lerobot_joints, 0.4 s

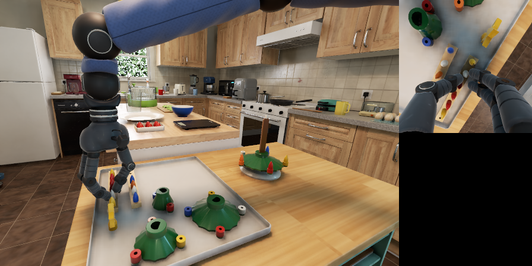R joints 103 2 -119 77 -64 20 71, 836 128 46, -2 2 -100, -10 100 3, 10, tips 0 -16 177, 15 16 178, -15 16 178. Torso joints 664. Base. Camera 370 261 318, 69 -67 -26, -69 -72 3
{"j1.pos": 103.2, "j2.pos": 2.3, "j3.pos": -118.6, "j4.pos": 77.4, "j5.pos": -64.1, "j6.pos": 20.1, "j7.pos": 70.8, "grip.pos": 7, "thumb_x.pos": 0.0, "thumb_y.pos": -16.2, "thumb_z.pos": 176.9, "index_x.pos": 15.2, "index_y.pos": 16.4, "index_z.pos": 178.0, "middle_x.pos": -15.2, "middle_y.pos": 16.3, "middle_z.pos": 177.8, "t1.pos": 664.0, "forward.pos": 0.0, "left.pos": 0.0, "turn_left.pos": 0.0}

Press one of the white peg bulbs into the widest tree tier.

{"j1.pos": 103.0, "j2.pos": 2.3, "j3.pos": -118.6, "j4.pos": 77.4, "j5.pos": -64.0, "j6.pos": 19.8, "j7.pos": 70.8, "grip.pos": 0, "thumb_x.pos": 0.0, "thumb_y.pos": -10.4, "thumb_z.pos": 176.6, "index_x.pos": 15.2, "index_y.pos": 12.1, "index_z.pos": 177.7, "middle_x.pos": -15.2, "middle_y.pos": 9.8, "middle_z.pos": 177.9, "t1.pos": 664.0, "forward.pos": 0.0, "left.pos": 0.0, "turn_left.pos": 0.0}
